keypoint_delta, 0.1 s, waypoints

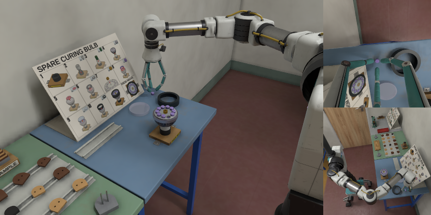R -41 607 1029, 0 100 0, 38 0 -93, 25, tips 0 -19 199, 16 10 199, -17 10 200. Base. Camera 644, 0 57 82, 100 0 0

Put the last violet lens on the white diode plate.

R500511501501499497498499505t500500500i500500500m500500500 B500500500
